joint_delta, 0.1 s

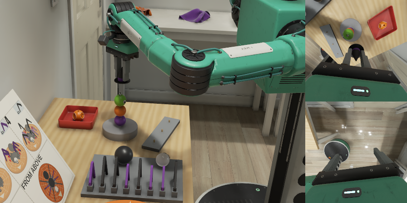R joints 16 106 7 109 -67 106 -159, 401 -528 1154, 0 0 -100, 0 -100 0, 110. L joints 88 20 -79 90 88 -101 106, 602 36 990, 0 0 -100, 60 -80 0, 28. Torso joints 584. Base. Camera 692 1273 1493, -14 -89 -43, -99 14 4

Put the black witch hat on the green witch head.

R497505505496504501498500 L511529492511508505583492 T496
